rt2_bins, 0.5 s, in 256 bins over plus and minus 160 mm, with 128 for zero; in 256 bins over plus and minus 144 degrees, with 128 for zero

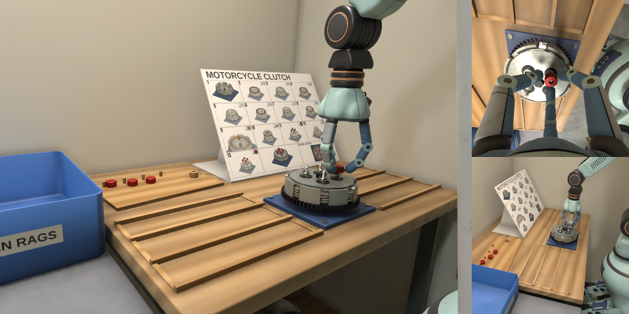R 265 -2 92, -1 0 -100, -97 23 0, 28, tips 0 -22 147, 19 11 147, -19 11 147. Base. Camera -197 486 258, 85 -47 -24, -48 -88 4

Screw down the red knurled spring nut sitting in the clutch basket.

0 128 128 128 128 128 120 226 128 132 128 124 126 128 132 126 128 128 128 128
